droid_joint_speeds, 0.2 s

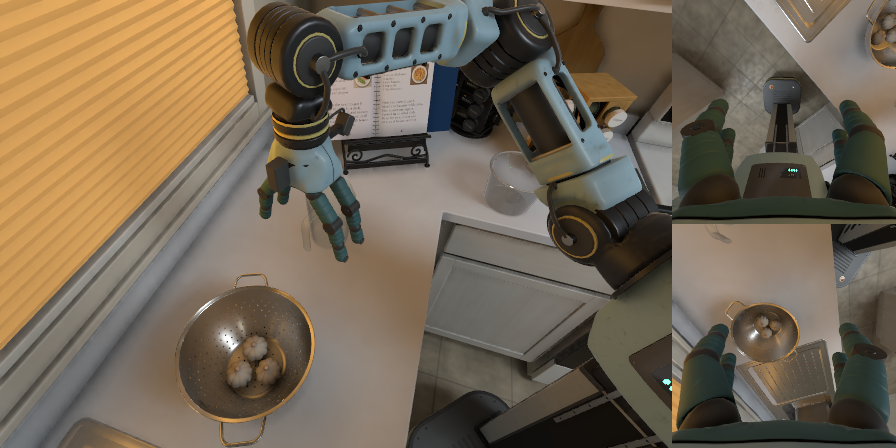R joints -4 125 13 91 -51 95 72, 415 -421 369, 0 7 -100, -45 89 6, 112, tips 19 -66 131, 19 66 131, -19 66 131, -19 -66 131. L joints 147 3 -115 68 -31 98 -34, 412 -18 453, 0 0 -100, 0 -100 0, 112, tips 19 66 131, 19 -66 131, -19 -66 131, -19 66 131. Torso joints 810. Camera 532 -136 723, -32 -57 -76, -89 46 3

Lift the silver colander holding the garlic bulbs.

[-0.45, -1.08, 0.51, 0.40, -0.71, -0.38, -1.58, 0.00, 0.000, 0.000, 0.000, 0.000, 0.000, 0.000, 0.000, 0.000, 0.000, 0.000, 0.000, 0.000, 0.01, 0.02, 0.00, 0.04, 0.00, -0.02, 0.01, 0.00, 0.000, 0.000, 0.000, 0.000, 0.000, 0.000, 0.000, 0.000, 0.000, 0.000, 0.000, 0.000, 0.004]
